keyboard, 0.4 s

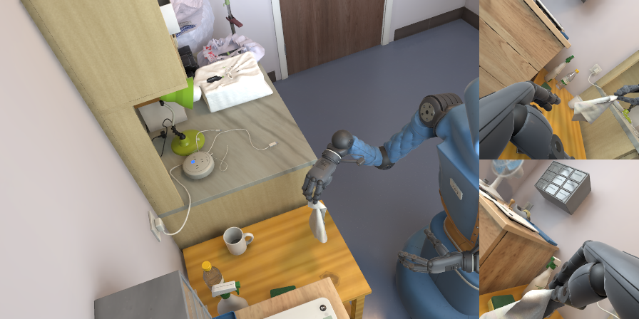R 46 1103 765, -37 83 -42, -55 -56 -61, 0, tips 14 41 124, 24 51 125, 6 53 125, -13 48 121. L 343 1209 620, -57 13 81, 80 -12 58, 96, tips 17 13 122, 29 -106 124, 6 -107 125, -18 -107 121. Camera 1914, -14 74 66, 98 19 0

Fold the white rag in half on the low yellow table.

-
